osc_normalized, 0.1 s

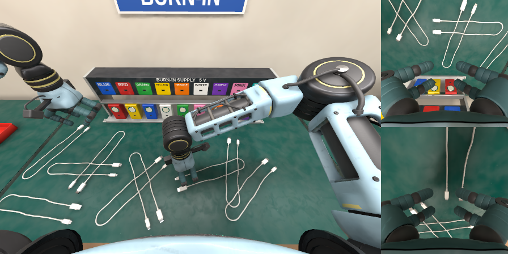R 313 23 59, 1 -5 -100, -94 -34 1, 33, tips 19 -25 110, 19 25 109, -19 25 109, -19 -25 109. L 407 346 212, 0 0 -100, 0 100 0, 33, tips 19 25 110, 19 -25 110, -19 -25 110, -19 25 110. Base. Head 0 50. Camera 130 2 521, 64 0 -77, 0 -100 0

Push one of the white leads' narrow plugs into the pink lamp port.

[-0.003, -0.016, -0.051, -0.015, -0.006, 0.000, 0.55, 0.000, 0.013, 0.000, 0.000, -0.017, 0.000, 0.000, -0.017, 0.000, 0.000, 0.016, 0.000, 0.000, 0.000, 0.000, 0.000, 0.000, 0.000, 0.40, 0.000, 0.000, 0.000, 0.000, 0.000, 0.000, 0.000, 0.000, 0.000, 0.000, 0.000, 0.000, 0.000, 0.000, 0.000, 0.000, 0.000]
